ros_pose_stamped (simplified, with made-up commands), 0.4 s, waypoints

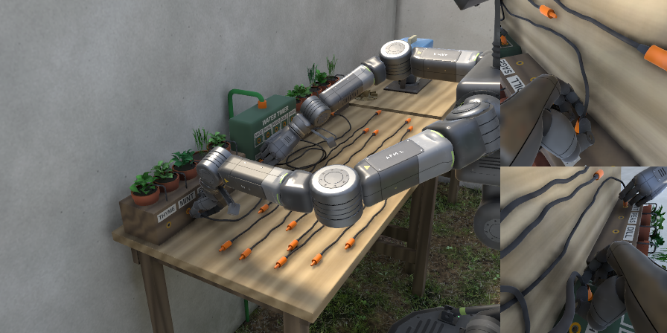R 637 98 831, 67 -4 -74, -5 99 -9, 0, tips 18 34 107, 19 54 109, 7 44 74, -10 40 66, -22 39 59. L 637 445 833, 67 28 -69, 6 91 42, 0, tips 18 -36 107, 19 -56 108, 7 -43 74, -10 -40 66, -21 -39 60. Base. Camera -140 1270 1524, 53 -73 -44, -83 -56 -6
right_pose: {position: {x: 0.6373, y: 0.0985, z: 0.8309}, orientation: {x: -0.039, y: 0.933, z: -0.034, w: 0.357}}
right_gripper: {position: 0.0000}
right_thumb: {thumb_x: 0.0176, thumb_y: 0.0344, thumb_z: 0.1066}
right_index: {index_x: 0.0187, index_y: 0.0538, index_z: 0.1088}
right_middle: {middle_x: 0.0066, middle_y: 0.0438, middle_z: 0.0742}
right_ring: {ring_x: -0.0103, ring_y: 0.0399, ring_z: 0.0660}
right_little: {little_x: -0.0216, little_y: 0.0385, little_z: 0.0593}
left_pose: {position: {x: 0.6373, y: 0.4447, z: 0.8332}, orientation: {x: 0.105, y: 0.914, z: 0.191, w: 0.342}}
left_gripper: {position: 0.0000}
left_thumb: {thumb_x: 0.0181, thumb_y: -0.0363, thumb_z: 0.1068}
left_index: {index_x: 0.0187, index_y: -0.0561, index_z: 0.1084}
left_middle: {middle_x: 0.0066, middle_y: -0.0434, middle_z: 0.0738}
left_ring: {ring_x: -0.0096, ring_y: -0.0397, ring_z: 0.0661}
left_little: {little_x: -0.0213, little_y: -0.0392, little_z: 0.0596}
base: {forward: 0.0000, left: 0.0000, turn_left: 0.000}

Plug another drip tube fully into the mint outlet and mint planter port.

right_pose: {position: {x: 0.6459, y: 0.0974, z: 0.8293}, orientation: {x: -0.039, y: 0.933, z: -0.034, w: 0.357}}
right_gripper: {position: 0.0003}
right_thumb: {thumb_x: 0.0188, thumb_y: 0.0466, thumb_z: 0.1003}
right_index: {index_x: 0.0209, index_y: 0.0422, index_z: 0.1013}
right_middle: {middle_x: 0.0066, middle_y: 0.0439, middle_z: 0.0689}
right_ring: {ring_x: -0.0102, ring_y: 0.0402, ring_z: 0.0610}
right_little: {little_x: -0.0202, little_y: 0.0393, little_z: 0.0549}
left_pose: {position: {x: 0.6464, y: 0.4449, z: 0.8339}, orientation: {x: 0.105, y: 0.914, z: 0.190, w: 0.342}}
left_gripper: {position: 0.0003}
left_thumb: {thumb_x: 0.0183, thumb_y: -0.0457, thumb_z: 0.1003}
left_index: {index_x: 0.0211, index_y: -0.0426, index_z: 0.1012}
left_middle: {middle_x: 0.0066, middle_y: -0.0435, middle_z: 0.0708}
left_ring: {ring_x: -0.0096, ring_y: -0.0397, ring_z: 0.0631}
left_little: {little_x: -0.0208, little_y: -0.0392, little_z: 0.0565}
base: {forward: -0.0002, left: 0.0000, turn_left: 0.001}
